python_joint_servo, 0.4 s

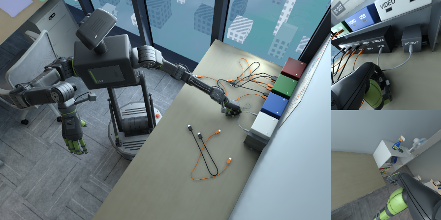R joints 123 19 -77 79 -96 101 -121, 502 -50 525, 0 0 -100, 100 0 0, 96, tips 15 -12 123, 21 106 124, 4 106 125, -13 107 122, -28 104 102. L joints -15 29 48 92 10 -69 56, 255 687 -2, 23 -1 -97, 1 -100 1, 6, tips 18 -31 106, 18 -61 108, 7 -43 64, -10 -41 58, -21 -41 52. Torso joints 474. Base. Camera 924 322 1526, -45 -3 -89, 10 99 -8
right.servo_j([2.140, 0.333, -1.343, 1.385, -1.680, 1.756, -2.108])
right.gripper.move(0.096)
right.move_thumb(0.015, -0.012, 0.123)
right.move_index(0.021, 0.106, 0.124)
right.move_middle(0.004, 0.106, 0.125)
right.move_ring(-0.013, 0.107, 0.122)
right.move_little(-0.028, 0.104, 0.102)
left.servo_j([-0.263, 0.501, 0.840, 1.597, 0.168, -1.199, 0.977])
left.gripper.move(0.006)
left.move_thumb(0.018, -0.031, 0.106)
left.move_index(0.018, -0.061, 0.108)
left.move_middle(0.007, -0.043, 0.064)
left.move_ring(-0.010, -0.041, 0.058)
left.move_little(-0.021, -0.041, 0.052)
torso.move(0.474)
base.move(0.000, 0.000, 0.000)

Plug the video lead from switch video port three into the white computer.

left.servo_j([-0.271, 0.495, 0.844, 1.631, 0.170, -1.213, 0.975])
left.gripper.move(0.000)
left.move_thumb(0.020, -0.047, 0.098)
left.move_index(0.022, -0.044, 0.098)
left.move_middle(0.007, -0.045, 0.064)
left.move_ring(-0.011, -0.042, 0.056)
left.move_little(-0.022, -0.041, 0.052)
